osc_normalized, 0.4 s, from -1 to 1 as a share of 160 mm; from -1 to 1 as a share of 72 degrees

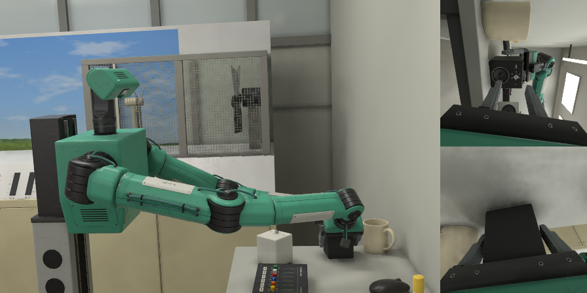R 793 -15 44, -6 64 -76, -100 -10 0, 98. L 783 107 65, 10 -100 -1, -17 -2 99, 45. Camera 599 -1602 586, -10 98 -14, 99 10 -5

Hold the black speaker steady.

[0.001, -0.002, -0.004, 0.000, 0.002, 0.002, -0.27, 0.012, -0.150, 0.003, 0.000, 0.000, 0.000, 0.18]
